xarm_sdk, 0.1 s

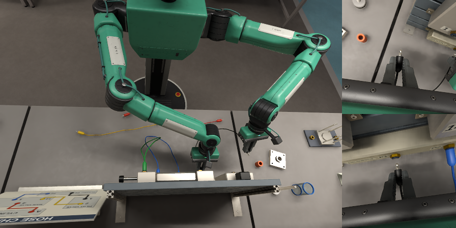R 676 179 68, 45 0 -89, 1 -100 0, 13. L 615 363 181, 41 7 -91, 18 -98 1, 13. Base. Camera 828 -72 939, -44 13 -89, 3 99 13
right.set_servo_cartesian([676.4, 179.1, 68.5, -180.0, -26.8, 0.5])
right.set_gripper_position(98)
left.set_servo_cartesian([615.0, 362.7, 180.8, 179.6, -24.9, 10.8])
left.set_gripper_position(98)
base.move(0.0, 0.0, 0.0)

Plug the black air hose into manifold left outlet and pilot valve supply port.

right.set_servo_cartesian([683.5, 179.8, 69.2, -180.0, -26.8, 0.5])
right.set_gripper_position(0)
left.set_servo_cartesian([614.9, 362.8, 180.8, 179.6, -24.9, 10.8])
left.set_gripper_position(0)
base.move(0.1, 0.0, 0.0)
